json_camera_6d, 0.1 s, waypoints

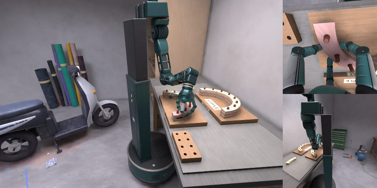R 269 116 855, 5 90 43, 52 -39 76, 49, tips 0 -30 150, 33 19 151, -26 15 150. Base. Camera 573, -5 -90 -43
{"arm": {"position": [0.269, 0.116, 0.855], "rotation": [-0.854, -0.186, 0.486, 0.518, -0.390, 0.761], "gripper": 0.049, "thumb": [0.000, -0.030, 0.150], "index": [0.033, 0.019, 0.151], "middle": [-0.026, 0.015, 0.150]}, "base": [0.000, 0.000, 0.000]}

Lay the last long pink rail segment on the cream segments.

{"arm": {"position": [0.270, 0.121, 0.858], "rotation": [-0.857, -0.189, 0.480, 0.514, -0.391, 0.763], "gripper": 0.034, "thumb": [0.001, -0.026, 0.149], "index": [0.014, 0.007, 0.144], "middle": [-0.016, 0.019, 0.148]}, "base": [0.000, 0.000, 0.001]}
